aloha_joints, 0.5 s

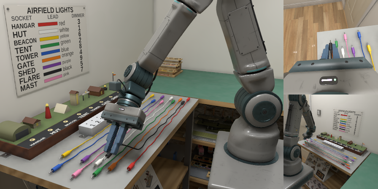R joints -16 15 4 131 77 38 51, 422 274 65, 9 69 -72, 99 -13 0, 11. Torso joints 391. Base. Camera 138 847 426, 31 -90 -31, -94 -33 0
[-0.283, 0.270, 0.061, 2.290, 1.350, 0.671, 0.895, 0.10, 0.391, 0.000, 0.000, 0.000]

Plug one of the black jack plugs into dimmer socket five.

[-0.414, 0.252, -0.168, 1.971, 0.463, 0.813, 1.779, 0.00, 0.391, 0.000, 0.000, 0.000]
